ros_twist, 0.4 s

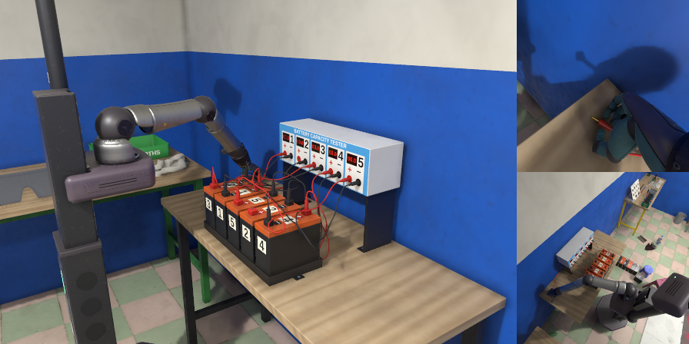R 715 328 816, -2 6 -100, 96 28 0, 12, tips 17 28 106, 17 66 107, 7 44 74, -10 40 66, -22 39 60. Base. Camera -217 -1295 1502, 49 81 -32, 85 -52 -2

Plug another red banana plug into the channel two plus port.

twist: {linear: {x: 0.001, y: -0.004, z: 0.000}, angular: {x: 0.00, y: 0.00, z: 0.00}}
gripper: {position: 0.012}
thumb: {thumb_x: 0.000, thumb_y: 0.000, thumb_z: 0.000}
index: {index_x: 0.000, index_y: 0.000, index_z: 0.000}
middle: {middle_x: 0.000, middle_y: 0.000, middle_z: 0.000}
ring: {ring_x: 0.000, ring_y: 0.000, ring_z: 0.000}
little: {little_x: 0.000, little_y: 0.000, little_z: 0.000}
cmd_vel: {linear: {x: 0.000, y: 0.000}, angular: {z: 0.000}}
